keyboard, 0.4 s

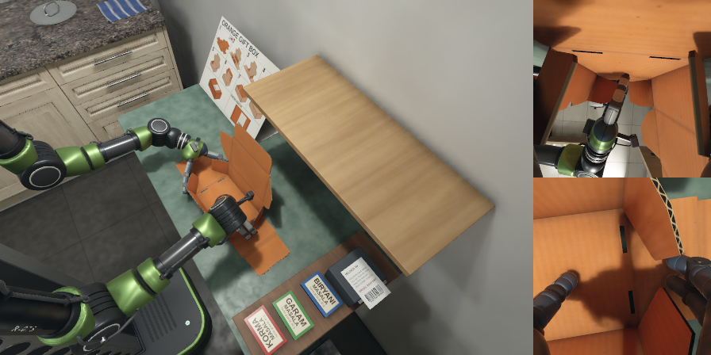R -68 901 395, 28 96 9, 58 -9 -81, 86, tips 0 -53 145, 12 50 147, -12 50 146. L -180 879 542, 52 43 -74, 82 0 58, 126, tips 0 90 137, 12 -84 141, -12 -96 134. Base. Camera 925, 1 85 53, 100 -1 0

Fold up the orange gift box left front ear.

R> z6 thumb 0 1 1 L> thumb 0 -2 1 index 0 5 1 middle -1 -2 -1
